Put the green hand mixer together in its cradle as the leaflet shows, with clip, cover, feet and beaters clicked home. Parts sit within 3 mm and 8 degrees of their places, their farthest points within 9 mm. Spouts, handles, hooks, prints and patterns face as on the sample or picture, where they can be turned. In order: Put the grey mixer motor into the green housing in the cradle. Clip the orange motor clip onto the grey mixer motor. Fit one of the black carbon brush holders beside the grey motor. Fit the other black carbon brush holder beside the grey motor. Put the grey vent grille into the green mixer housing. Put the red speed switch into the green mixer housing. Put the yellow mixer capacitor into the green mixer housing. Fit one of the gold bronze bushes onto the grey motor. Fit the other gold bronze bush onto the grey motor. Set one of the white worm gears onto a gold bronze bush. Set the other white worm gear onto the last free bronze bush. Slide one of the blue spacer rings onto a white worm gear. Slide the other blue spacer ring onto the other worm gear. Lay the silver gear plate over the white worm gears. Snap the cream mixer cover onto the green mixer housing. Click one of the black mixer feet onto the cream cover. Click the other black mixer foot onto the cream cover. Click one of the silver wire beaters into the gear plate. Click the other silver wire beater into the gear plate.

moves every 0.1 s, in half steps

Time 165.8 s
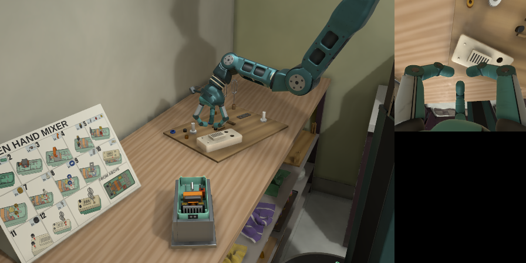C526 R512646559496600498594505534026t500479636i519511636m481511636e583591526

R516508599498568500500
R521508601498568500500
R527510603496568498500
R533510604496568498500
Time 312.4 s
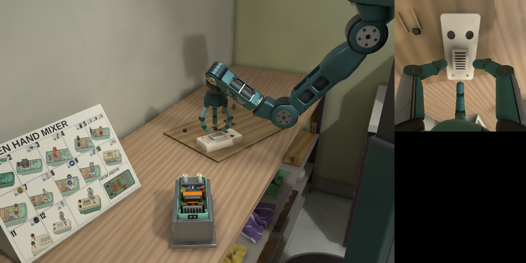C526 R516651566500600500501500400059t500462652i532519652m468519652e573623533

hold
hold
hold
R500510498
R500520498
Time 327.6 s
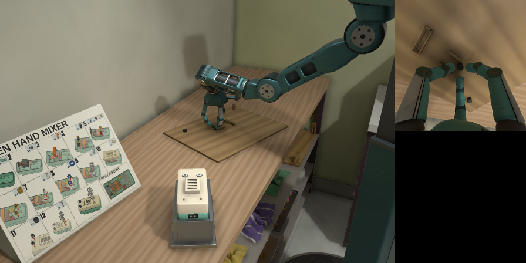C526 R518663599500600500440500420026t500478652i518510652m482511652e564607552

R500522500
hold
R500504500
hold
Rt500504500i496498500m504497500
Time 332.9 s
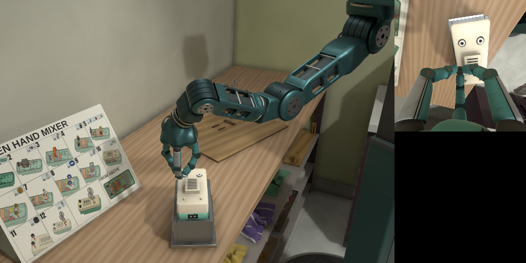C526 R488630455499600501581501441011t500485652i512507652m489507652e557590477

R515500397496476500500i491493495m510493494
R513510429498482500500i491493495m510493494
R508518465i491493495m509493494
R501520492i491493495m509493494
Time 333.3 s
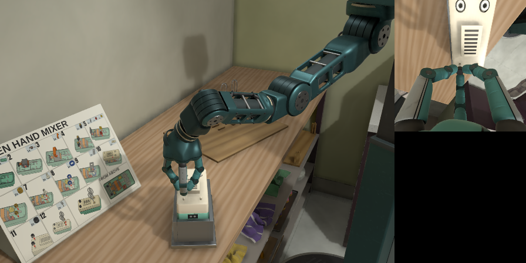C526 R491633439500600500588500452011t500485652i512507652m489506652e558583470

R500516500i491493495m509493494
R500510502i491493495m509493495
R500504500i491493495m509493495
Ri491493495m509493495
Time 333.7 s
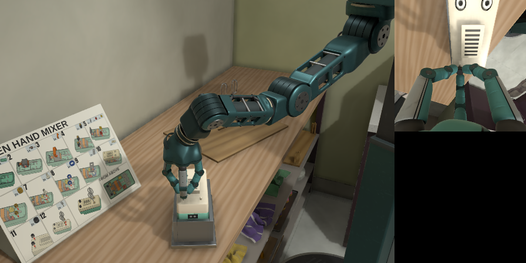C526 R491635439500600500587500452011t500485652i512507652m489507652e559584470

Ri492493495m509492494
Ri492493495m509492494
Ri492493495m509492494
Ri492493495m509492495
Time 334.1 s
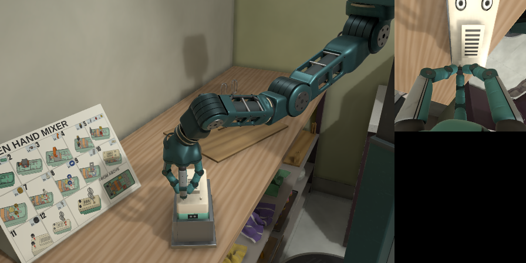C526 R491635439500600500587500452011t500485652i512507652m489507652e559584470

R500498502i492493495m509492495
Ri492493495m509492495
Ri492493495m509492494
Ri492493495m509492494
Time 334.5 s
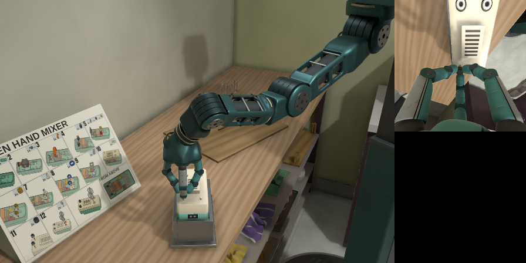C526 R490634439500600500587500452011t500485652i512507652m489507652e559584470

Ri492493495m509492494
R500504500i492493495m509492494
R502510500500498500500i492493495m509492494
R502516500i492493495m509492495
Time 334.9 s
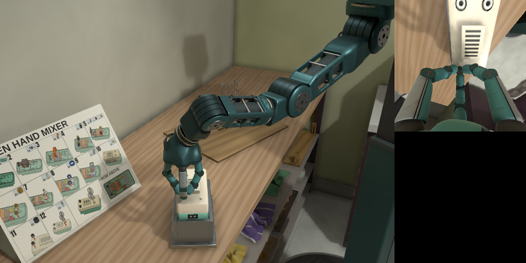C526 R491636439500600500588500452011t500485652i512507652m489506652e559584470

R500518500i492493495m509492495
R500514500i492493495m509492495
Ri492493495m509492494
Ri492493495m509492494
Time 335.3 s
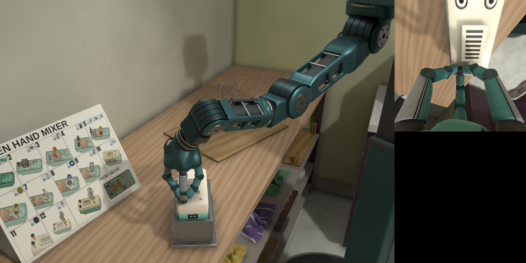C526 R491638439500600500588500452011t500485652i512507652m489507652e559585471

Ri492493495m509492494
Ri492493495m509492494
Rt500504498i496496498m505496497
Rt500501500i499500500m500500501
Rt500499500i501500500m499500500
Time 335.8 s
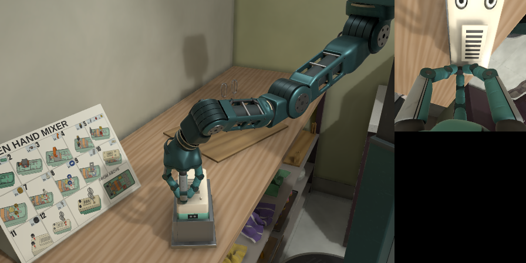C526 R491638439500600500588500452013t500484652i512507653m488507653e559585471

Rt500498500i501501500m499501500
Rt500498499i502501499m499501499
hold
Rt500499500
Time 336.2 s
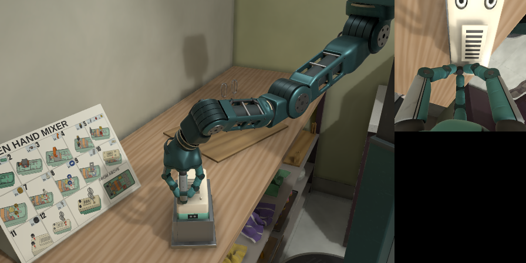C526 R491638439500600500588500452016t500482651i514508652m487508652e559585471

Rt500500501i502501500m498501500
Rm498501500
Rm498501500
Ri501500501
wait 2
R500494500t500499500
R500486500
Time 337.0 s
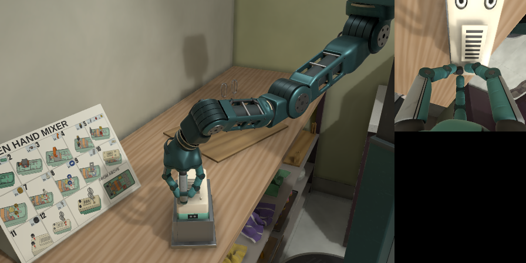C526 R491638439500600500588500452020t500482652i516509653m484509652e559585471

R500482500
R498484500
R498490500
hold
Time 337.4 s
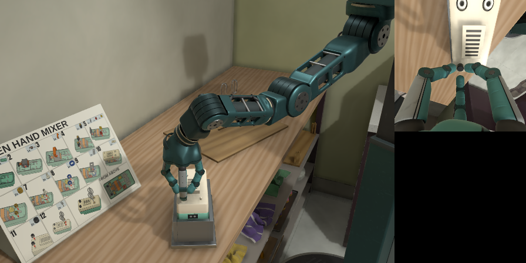C526 R490635439500600500588500452020t500481652i516509653m484509652e559584470

hold
Rt500503500i497498500m502499500
Rt500505500i495497500m504498500
Rt500505500
Rt500505500i495497499m504498500
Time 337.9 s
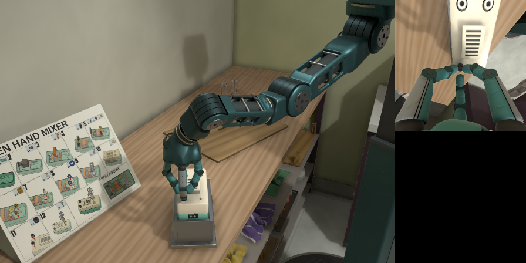C526 R490635439500600500588500452012t500486653i512507653m487507652e559584470

Rt500505500i495497500m504498500
Rt500505500i495497500m504498500
Rt500505500i496497500m504498500
Rt500505500i495497500m504497500
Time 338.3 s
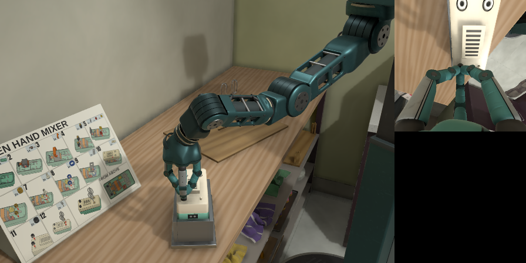C526 R490635439500600500588500452002t500491653i507504653m491505653e559584470

Rt500505500m504497500
R500508500t500503499i496498498m503499499
R500518500t500506497i492496496m506496497
R500526500
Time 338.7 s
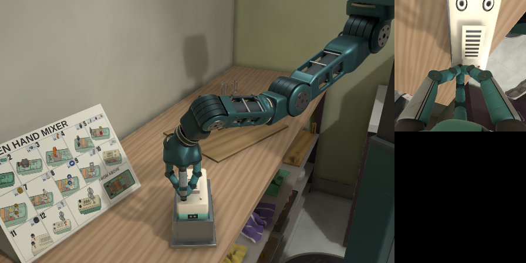C526 R490635439499600500588501452000t500493653i507504654m492504653e559584470

R500534500t500509496i488493493m510494494
R498542500t500510495i487492492m512493493
R498548500502500496500i485492492
R498550500t500511494i484491491m514492492
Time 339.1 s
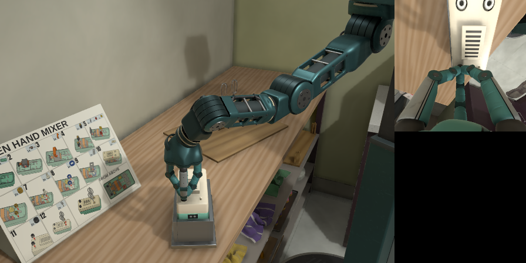C526 R491636439498600499588501452000t500493653i507504654m492504653e558583470

hold
hold
R498536500
R498522500
R498508500
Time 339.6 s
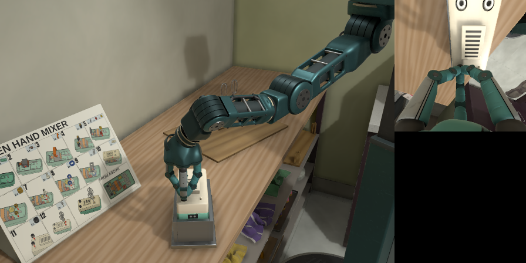C526 R491636439499600500588501452000t500493653i507504654m492504654e558583470

R498494500i485491491m513492492
R498486500t500505497i491495494m508496494
R498480502t500494499i502501497m497502497
R499478508t500486500i511506499m489506500
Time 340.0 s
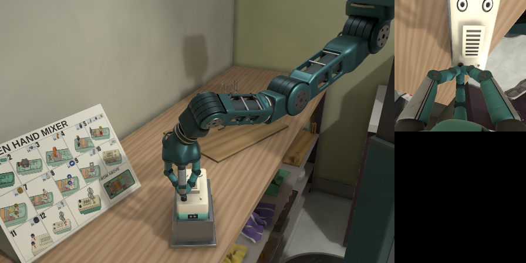C526 R490633439500600500588500452000t500492652i507504653m493504652e558583470

R495480520500502500500t500486500i512507499m489506500
R483486553i510506501
R474496590500504500500
R475502612t500499500
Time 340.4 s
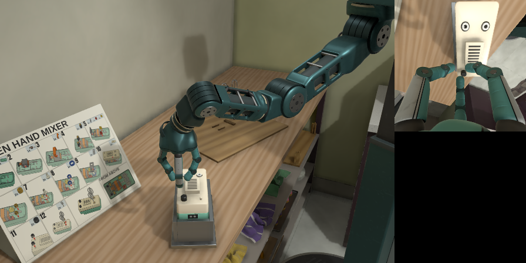C526 R487630449500600500587500451025t500479652i518510652m482510652e556588476

R485504617500504500500
R493506617
R497506614
R501508614502502500500
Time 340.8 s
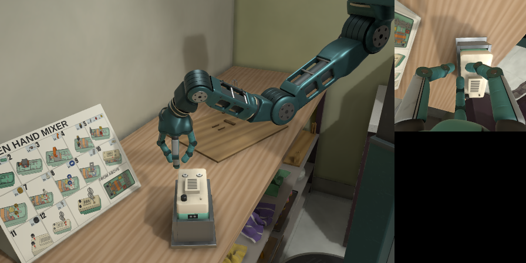C526 R485631474500600500586500449026t500478652i519511653m482510652e556599489

R501508614
R501510614500502500500
R499510614500502500500
R499512614502504500500
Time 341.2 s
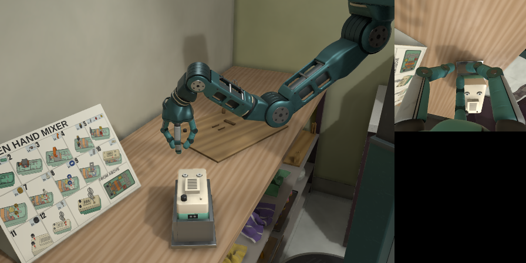C526 R485633498500600500585500448026t500478652i519511653m482510652e557607502

R497514612502504502500
R497516612
R497516612502502500500
R497516614502504500500
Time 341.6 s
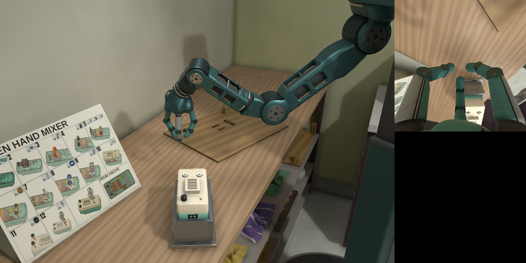C526 R484636521499600501584501446026t500478652i519511653m482510652e558610515

R499518614
R499520612500502502500
R497520612502504502500
R495522613
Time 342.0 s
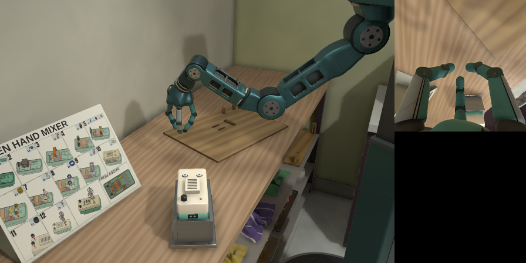C526 R484640545499600501583502444026t500478652i519511653m482510652e559611527

R495522613
R495524613500502502500
R495524613
R497524610502504502500
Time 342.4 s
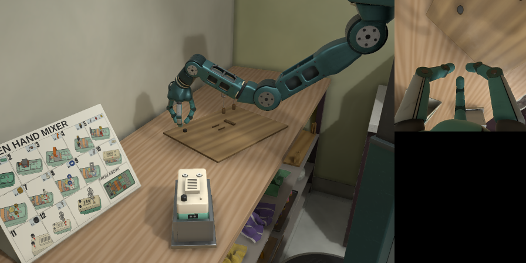C526 R483645568498600502582502443026t500478652i519511653m482510652e559607539

R501526610
R507528610500504502500
R513530603500504502500
R511534571
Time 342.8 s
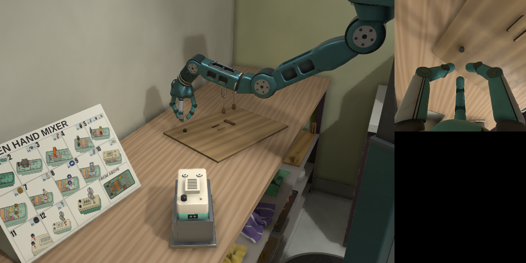C526 R484651591498600502581503441026t500478652i519511653m482510652e558601550

R506538536502502502500
R503534510
R502528500
R500516498
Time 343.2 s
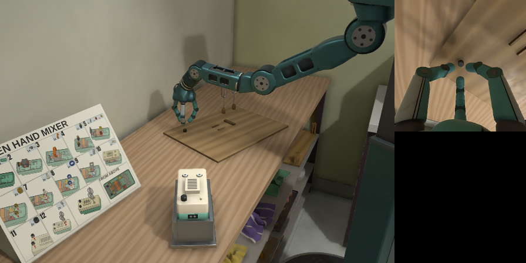C526 R485658596497600502580503440026t500478652i519511653m482510652e559600553

hold
hold
hold
R500510498
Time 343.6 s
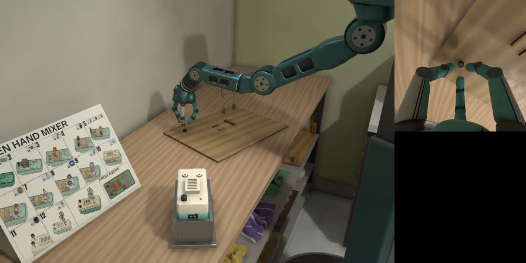C526 R485659596497600503580504440026t500478652i519511653m482510652e559600553

R500520498
R500528500
R500528500
R500528500
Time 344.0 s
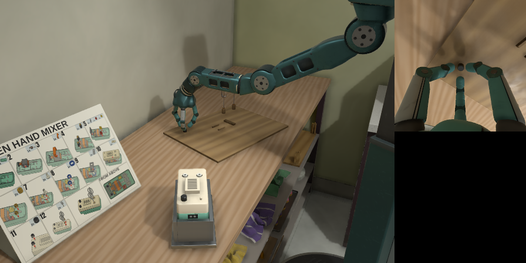C526 R485664595497600502580504440026t500478652i519511653m482510652e559600553

R500522500
R500512500
hold
hold
Rt500503500i497499500m502499500
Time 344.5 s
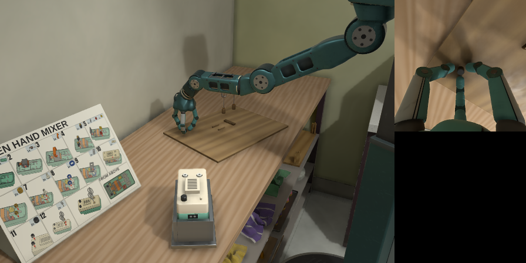C526 R485667595497600503580504440026t500478652i519511653m482510652e558599553

Rt500505500i496497500m504498500
Rt500505500i495497500
Rt500505500i495497500m504498500
Rt500505500i495497500m504498500
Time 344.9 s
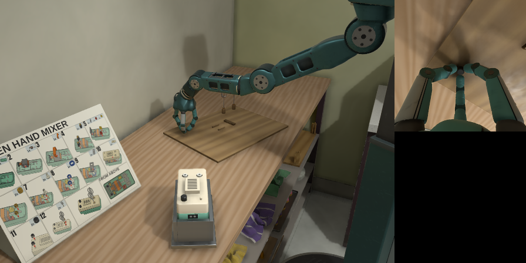C526 R485667595497600503580504440017t500483652i515508653m485509652e558599553

Rt500505500i495497500m504498500
Rt500501500i498499499m501500500
Rt500504497i494497496m505497497
R500502500t500507496i490494494m509495495
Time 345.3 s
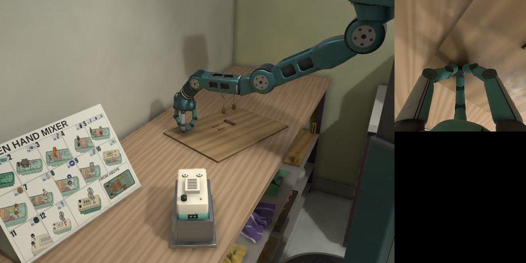C526 R485667595497600503580504440013t500486653i512507653m487508653e558599553

Rt500509495i489493493m511494493
R500498500i489494494m510494494
R500486500
R500474500
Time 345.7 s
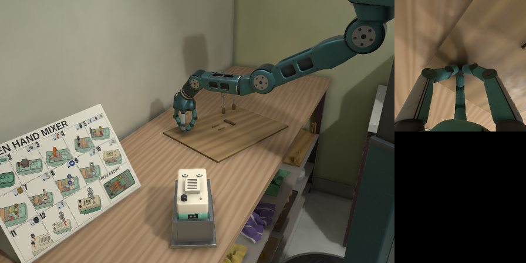C526 R485666595497600503580504440011t500486652i511507652m487507652e558599553

R500466500
R500468500
R500478500
hold
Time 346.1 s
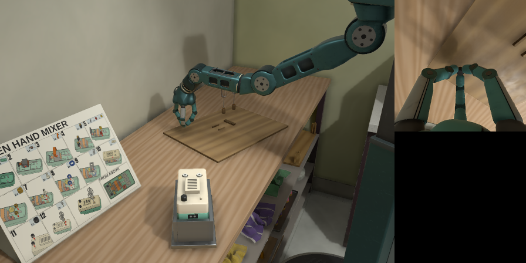C526 R485661595497600503580504440011t500486652i511507652m487507652e559601552

R500500500498500500500
hold
hold
R500488500
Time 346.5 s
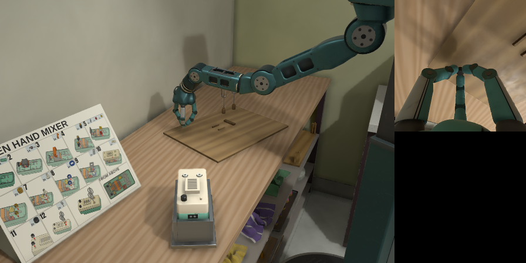C526 R485660595497600502580503440011t500486652i511507652m487507652e559600553

R500476500
R498466494
R497462480
R492464444502498498500
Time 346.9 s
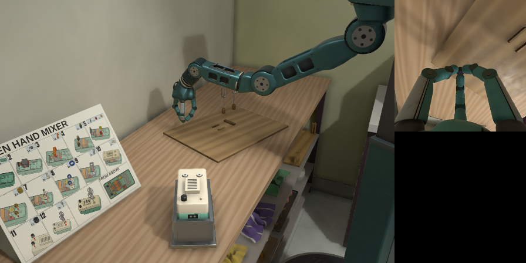C526 R485655595497600502580504440011t500486652i511507652m487507652e559601552

R490468410
R493470390
R497472386
R503474388
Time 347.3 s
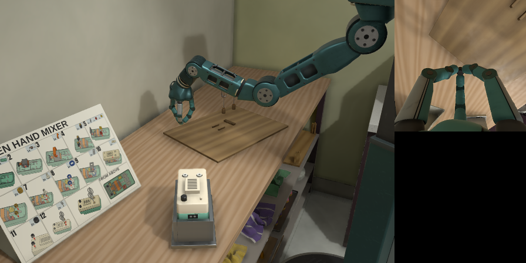C526 R483648573497600503580504441011t500486652i511507652m487507652e559608540

R507476389
R511476389500502500500
R511476389
R511476389
